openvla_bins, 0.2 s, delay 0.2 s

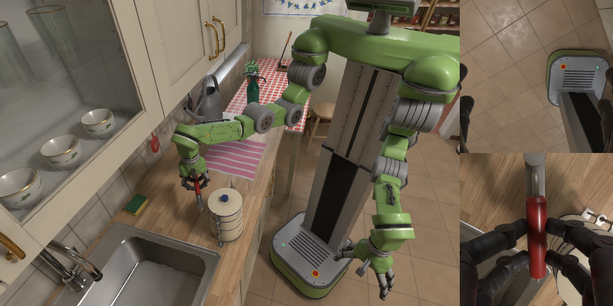R -127 114 955, 2 65 76, 97 -18 13, 12, tips 19 -13 145, 18 15 146, -18 15 146, -18 -13 146. L 404 365 772, 5 75 66, -64 -48 60, 126, tips 18 74 147, 18 -74 147, -18 -74 147, -18 74 147. Base. Camera 940, -5 -75 -66

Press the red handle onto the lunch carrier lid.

141 128 105 121 148 145 0 128 128 128 128 128 128 128 128 128 128 128 128 128 128 128 128 128 128 255 128 128 128 128 128 128 128 128 128 128 128 128 128 128 128
